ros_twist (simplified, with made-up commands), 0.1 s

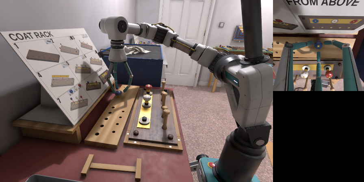R 654 -35 61, 0 0 -100, -51 -86 0, 46, tips 0 -29 199, 26 15 200, -25 15 200. Base. Camera 485 605 362, 11 -90 -42, -99 -13 3

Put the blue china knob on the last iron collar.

twist: {linear: {x: -0.003, y: 0.004, z: -0.037}, angular: {x: 0.00, y: 0.00, z: 0.00}}
gripper: {position: 0.046}
thumb: {thumb_x: 0.000, thumb_y: 0.000, thumb_z: 0.000}
index: {index_x: 0.000, index_y: 0.000, index_z: 0.000}
middle: {middle_x: 0.000, middle_y: 0.000, middle_z: 0.000}
cmd_vel: {linear: {x: 0.000, y: 0.000}, angular: {z: 0.00}}
